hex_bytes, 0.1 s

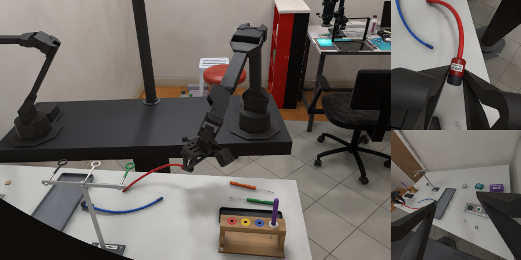R -808 379 939, 39 42 -82, -92 10 -39, 66. L -51 660 799, -42 91 1, 57 26 78, 21. Camera 748, -2 54 84, 100 5 0

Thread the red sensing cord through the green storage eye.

8008008008008008000008437B07498307C68E3BF4
